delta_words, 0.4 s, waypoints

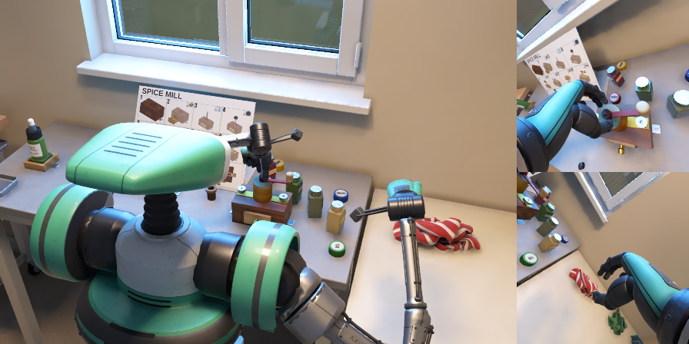R 344 812 1015, 32 89 33, -1 -35 94, 33, tips 15 23 124, 24 71 125, 6 71 125, -10 40 66, -21 39 60. L 15 896 1304, 9 99 6, 22 3 -98, 34, tips 15 -22 124, 24 -71 125, 7 -71 125, -10 -41 66, -21 -39 59. Base. Camera 1064, 0 57 83, 100 0 0

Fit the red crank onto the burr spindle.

R right 0 tipaway 0 open 1t500500500i500501500m500500500r500500500l500500500 L up 6 tipaway 0t500500500i500500500m501500500r500500500l500500501 B500500500
